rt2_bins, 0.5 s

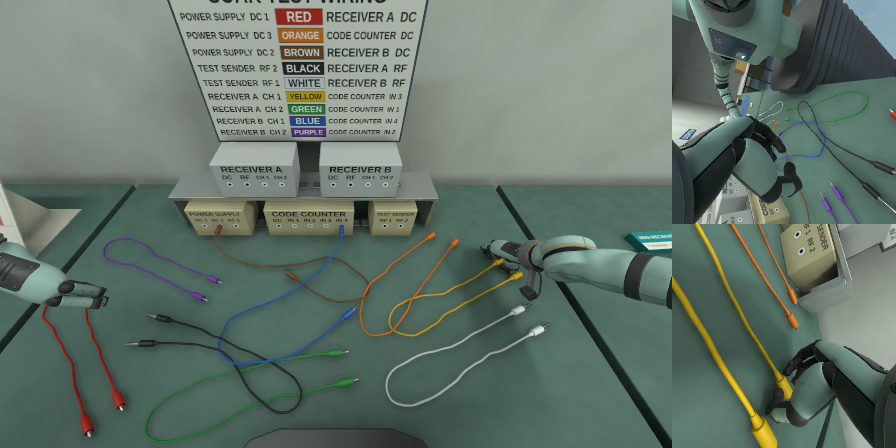R 527 -409 -1, 18 -29 -94, 86 52 0, 11, tips 14 23 90, 15 55 91, 5 36 62. L 332 352 202, 32 -12 -94, 35 94 -1, 8, tips 14 -24 90, 15 -55 92, 5 -36 62. Base. Head 0 39. Camera 152 0 551, 68 0 -73, 0 -100 0

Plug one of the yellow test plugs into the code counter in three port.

0 127 130 130 128 128 128 240 128 132 128 128 124 128 128 128 128 128 128 128 128 128 128 229 128 128 128 128 128 128 128 128 128 128 128 128 128 128
